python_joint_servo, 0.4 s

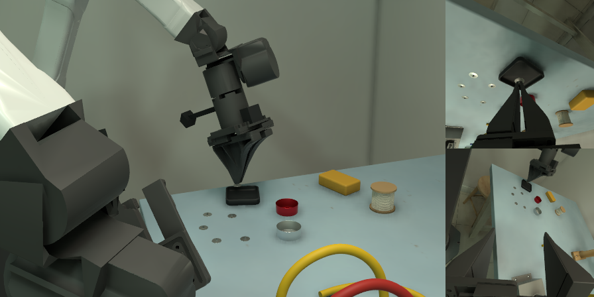R joints -32 -10 147 56 29 42, 254 -229 163, 38 80 -47, 87 -13 48, 75. L joints 23 25 107 29 79 -28, 423 132 40, 23 -31 -92, 80 60 0, 2. Camera 273 -726 414, 14 93 -34, 99 -16 -4
right.servo_j([-0.565, -0.168, 2.561, 0.974, 0.498, 0.742])
right.gripper.move(0.075)
left.servo_j([0.402, 0.429, 1.860, 0.507, 1.377, -0.485])
left.gripper.move(0.002)

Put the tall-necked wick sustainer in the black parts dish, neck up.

left.servo_j([0.402, 0.489, 1.826, 0.509, 1.386, -0.485])
